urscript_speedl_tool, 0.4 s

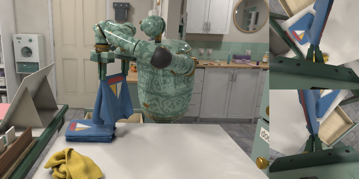R -42 239 1179, -3 100 1, -81 -3 59, 7. L -142 236 1058, 0 100 0, 79 0 -61, 7. Base. Camera 1346, 1 26 96, 100 -3 0

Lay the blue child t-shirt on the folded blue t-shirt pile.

speedl(in_tool([-0.007, 0.009, -0.002, -0.06, 0.00, -0.29]), a=5) # right
rq_move(244) # right
speedl(in_tool([0.005, 0.048, 0.002, 0.05, 0.01, -0.30]), a=5) # left
rq_move(240) # left
set_base([0.000, 0.000, 0.000])
